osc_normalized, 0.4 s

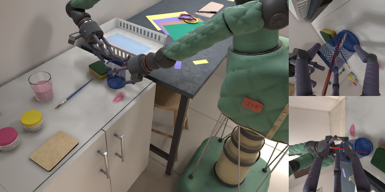R 288 -597 143, 23 86 -46, 48 -51 -71, 40. L 263 -562 64, 8 -81 -58, -6 58 -81, 92. Camera 872 -52 656, -63 -39 -67, -56 83 5

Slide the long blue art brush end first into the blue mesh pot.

[0.233, -0.119, -0.094, -0.315, -0.246, 0.205, 0.21, -0.001, 0.000, 0.000, 0.000, 0.000, 0.000, -0.71]
